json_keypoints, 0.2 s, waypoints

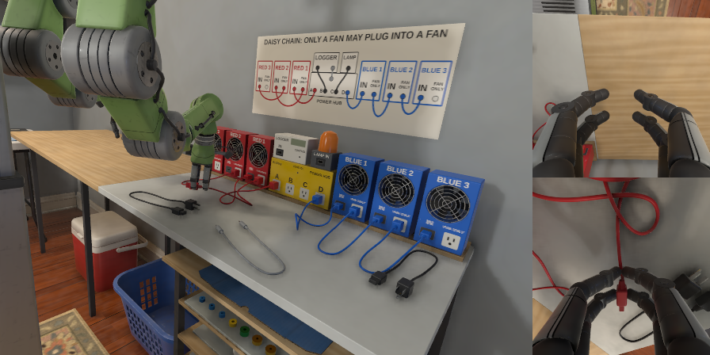R 429 65 47, 11 20 -97, -70 -68 -22, 0, tips 18 -7 148, 18 8 146, -18 13 146, -18 -12 146. L 369 458 151, 8 0 -100, 0 100 0, 34, tips 18 25 146, 18 -25 146, -18 -25 147, -18 25 146. Base. Camera -167 -702 344, 74 62 -26, 65 -75 9
{"right": {"points": [416.1, 41.6, 163.8, 436.3, 72.0, 49.0, 422.3, 58.4, 44.7], "thumb": [18.1, -6.7, 147.8], "index": [18.4, 8.2, 146.3], "middle": [-18.4, 12.8, 145.8], "ring": [-18.4, -12.3, 145.5]}, "left": {"points": [359.3, 458.1, 270.9, 369.5, 485.1, 151.3, 369.5, 431.1, 151.4], "thumb": [18.5, 24.9, 146.4], "index": [18.4, -25.1, 146.4], "middle": [-18.4, -25.2, 146.7], "ring": [-18.4, 25.2, 146.4]}, "base": [0.0, 0.0, 0.000]}

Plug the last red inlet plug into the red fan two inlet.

{"right": {"points": [419.4, 46.2, 161.9, 443.0, 77.4, 48.1, 428.2, 64.8, 43.3], "thumb": [18.2, 26.1, 125.9], "index": [18.4, -33.0, 116.8], "middle": [-18.4, -27.0, 119.2], "ring": [-18.4, 26.7, 119.2]}, "left": {"points": [359.0, 457.8, 271.2, 369.1, 484.7, 151.6, 369.2, 430.8, 151.6], "thumb": [18.5, 25.6, 146.2], "index": [18.4, -25.8, 146.5], "middle": [-18.4, -25.4, 146.3], "ring": [-18.4, 25.2, 146.3]}, "base": [0.0, 0.1, 0.000]}
